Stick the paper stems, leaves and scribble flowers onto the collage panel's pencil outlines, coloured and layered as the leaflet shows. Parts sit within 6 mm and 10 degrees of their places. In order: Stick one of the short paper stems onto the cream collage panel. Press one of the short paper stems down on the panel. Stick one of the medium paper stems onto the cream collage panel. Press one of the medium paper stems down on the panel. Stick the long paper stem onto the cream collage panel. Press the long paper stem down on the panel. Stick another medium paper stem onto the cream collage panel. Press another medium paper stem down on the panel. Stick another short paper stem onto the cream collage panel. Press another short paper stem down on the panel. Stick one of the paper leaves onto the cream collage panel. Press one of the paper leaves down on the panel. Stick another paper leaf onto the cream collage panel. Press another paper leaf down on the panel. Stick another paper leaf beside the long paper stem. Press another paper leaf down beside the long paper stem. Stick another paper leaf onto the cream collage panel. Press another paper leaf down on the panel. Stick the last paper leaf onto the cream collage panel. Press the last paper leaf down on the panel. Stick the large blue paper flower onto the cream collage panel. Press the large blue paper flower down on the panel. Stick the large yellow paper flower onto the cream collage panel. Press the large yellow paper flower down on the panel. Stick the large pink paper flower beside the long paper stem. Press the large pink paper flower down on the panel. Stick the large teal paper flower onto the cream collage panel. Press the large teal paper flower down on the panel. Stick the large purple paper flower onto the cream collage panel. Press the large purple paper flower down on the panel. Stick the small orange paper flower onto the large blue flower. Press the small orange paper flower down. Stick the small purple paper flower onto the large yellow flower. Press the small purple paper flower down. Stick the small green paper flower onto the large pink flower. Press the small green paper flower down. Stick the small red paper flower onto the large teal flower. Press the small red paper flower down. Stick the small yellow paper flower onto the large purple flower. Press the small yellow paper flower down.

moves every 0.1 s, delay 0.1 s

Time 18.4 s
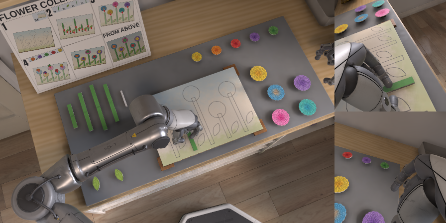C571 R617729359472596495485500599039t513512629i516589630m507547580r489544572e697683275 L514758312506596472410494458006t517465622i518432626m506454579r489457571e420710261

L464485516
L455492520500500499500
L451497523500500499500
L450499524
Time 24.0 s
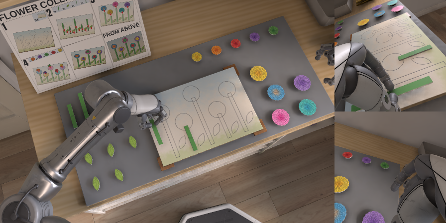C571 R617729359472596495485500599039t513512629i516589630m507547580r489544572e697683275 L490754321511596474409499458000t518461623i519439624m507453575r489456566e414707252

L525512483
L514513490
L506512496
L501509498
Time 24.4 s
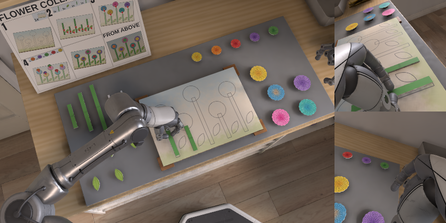C571 R617729359472596495485500599039t513512629i516589630m507547580r489544572e697683275 L501759314512596474409500458000t518461623i519439624m507453575r489456566e414710252

L500505499
hold
L500500499
hold
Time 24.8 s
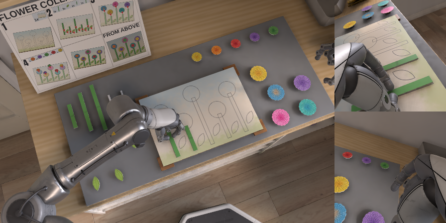C571 R617729359472596495485500599039t513512629i516589630m507547580r489544572e697683275 L502761314512596474409500458000t518462623i519439624m507453575r489456566e415712252

hold
Lt500499499i500502499
Lt500499500i500501500
Lt500501500i500499500
hold
Lt500502500i500498500
Lt499503500i499496500m500500502r500500502
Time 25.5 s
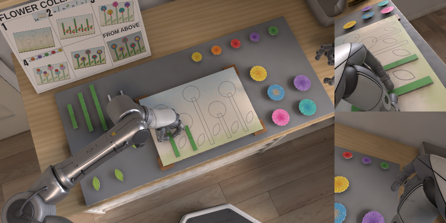C571 R617729359472596495485500599039t513512629i516589630m507547580r489544572e697683275 L502761314512596474409500458000t517462623i519438624m507453575r489456566e415712252

Li499495500r500501503
Lm500500502r500501504
Lm500500502
Lt500500499i500500499m500500502
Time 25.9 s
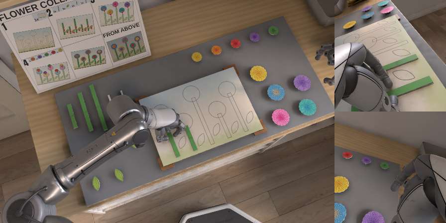C571 R617729359472596495485500599039t513512629i516589630m507547580r489544572e697683275 L502761314512596474409500458005t517465623i518433624m507453577r489457570e415712252

L499498499m500500503r500500501
L499495499
L497494498499500502500
L492496495498500505500
L491500495497500506500
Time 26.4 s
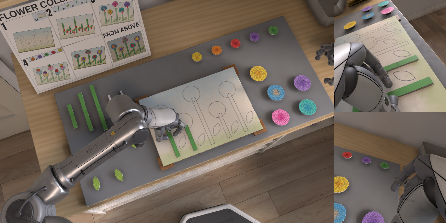C571 R617729359472596495485500599039t513512629i516589630m507547580r489544572e697683275 L501760314511596474409499458005t517465622i519433623m507454580r489457571e414711253

L495503496
L498504498
L500504499e501500502
L500504499
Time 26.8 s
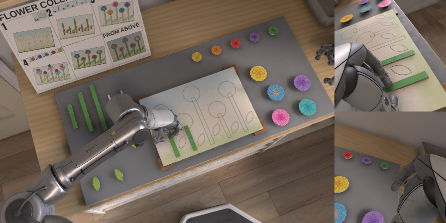C571 R617729359472596495485500599039t513512629i516589630m507547580r489544572e697683275 L499761313506596471409493458005t517465622i519434623m507454580r489457571e414710253

hold
Li499498502
Li499498503
hold
L498500499i499497503
L498495498i499497503
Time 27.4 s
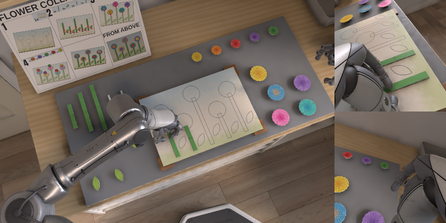C571 R617729359472596495485500599039t513512629i516589630m507547580r489544572e697683275 L499761313506596472409494458004t517465622i519435622m507454580r489457571e415709253

L493489501i499496503
L486482505
L476481510501500499500i500501499
L466486514
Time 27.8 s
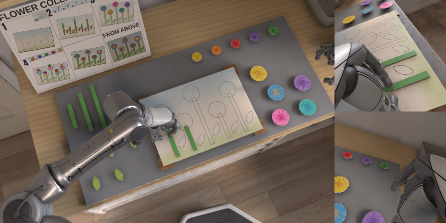C571 R617729359472596495485500599039t513512629i516589630m507547580r489544572e697683275 L496757314506596471409493458006t517465622i518432626m507453580r489457571e414707252

L459492517i500502498
L457496519500500499500i500501499
L457499519
L457500519501500499500e501499503
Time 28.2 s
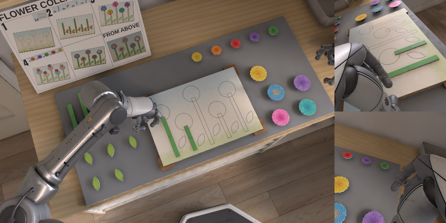C571 R617729359472596495485500599039t513512629i516589630m507547580r489544572e697683275 L481753321508596472409495458005t517465622i518433624m507453580r489457571e413706250

L457499519e502500505
L457499518501501499500e504502508
L457500518
L458500519
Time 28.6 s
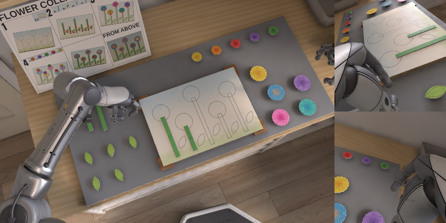C571 R617729359472596495485500599039t513512629i516589630m507547580r489544572e697683275 L464753329510596473409498458005t517465622i518433624m507453580r489457571e413706251

L459501519501500500500
L461502518
L468505513501500500500
L480507508
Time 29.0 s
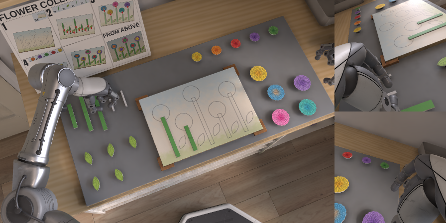C571 R617729359472596495485500599039t513512629i516589630m507547580r489544572e697683275 L447754337512596474409500459005t517465622i518433624m507453580r489457571e417708256

L490506504
hold
L500500499500500500500
L500499499
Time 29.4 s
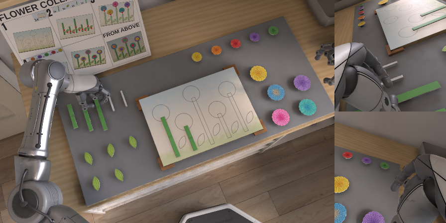C571 R617729359472596495485500599039t513512629i516589630m507547580r489544572e697683275 L441756340512596474409500459005t517465622i518433624m507453580r489457571e419709259

hold
hold
L500504499
L500509499
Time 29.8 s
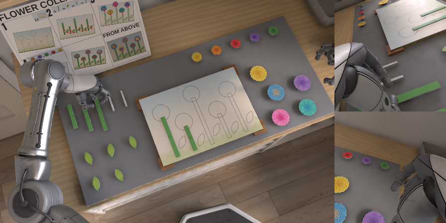C571 R617729359472596495485500599039t513512629i516589630m507547580r489544572e697683275 L441756340512596474409500459005t517465622i518433624m507453580r489457571e419709260

L500512499
L500512498
L500509498
L500505499
